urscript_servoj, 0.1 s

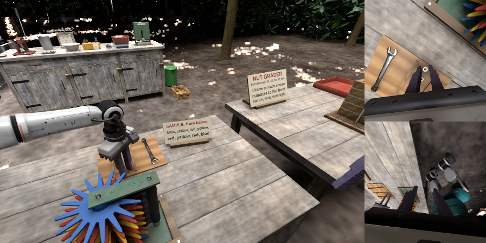R joints 115 52 -103 92 -45 91 100, 414 -191 263, -25 43 -87, -86 -51 0, 50. L joints 77 61 -89 88 -96 80 -65, 484 386 20, 0 0 -100, -100 4 0, 24. Torso joints 323. Base. Camera 153 31 531, 78 30 -55, 35 -94 0
servoj([2.0022, 0.9125, -1.7923, 1.6142, -0.7913, 1.5946, 1.7539]) # right
rq_move(155) # right
servoj([1.3517, 1.0701, -1.5469, 1.5369, -1.6705, 1.3998, -1.1376]) # left
rq_move(207) # left
set_torso([0.323])
set_base([0.000, 0.000, 0.0000])

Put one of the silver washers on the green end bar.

servoj([2.0024, 0.9116, -1.7921, 1.6128, -0.7908, 1.5955, 1.7541]) # right
servoj([1.3506, 1.0703, -1.5472, 1.5377, -1.6715, 1.3984, -1.1282]) # left
rq_move(234) # left
set_base([0.000, 0.000, -0.0001])
